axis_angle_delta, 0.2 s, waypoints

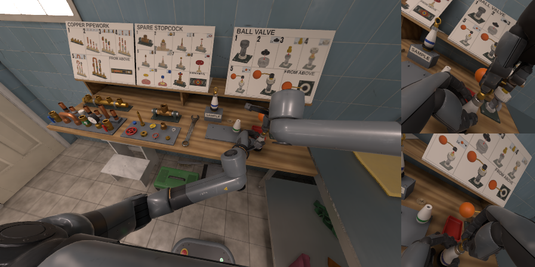R 549 -199 132, 6 -2 -100, 90 -42 7, 0, tips 15 41 122, 24 54 124, 6 53 123, -13 41 58. L 544 -194 71, 36 -85 -39, -92 -39 0, 21, tips 17 -27 123, 25 -63 125, 6 -66 124, -14 -43 57. Camera 128 10 515, 68 9 -73, 13 -99 0

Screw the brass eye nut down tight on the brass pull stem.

right position: 0.2 -0.1 0.2; rotation: -0.04 0.00 -1.00 25.5; thumb: 0.7 2.3 -1.0; index: -0.1 -1.5 -0.7; middle: 0.0 -1.0 -0.6; ring: 0.0 0.0 0.0
left position: 0.1 0.1 -0.4; rotation: 0.51 0.85 0.12 0.4; gripper: 0.6; thumb: 0.2 -2.7 -1.0; index: -0.1 1.6 -0.6; middle: 0.0 1.4 -0.6; ring: 0.0 0.0 0.0
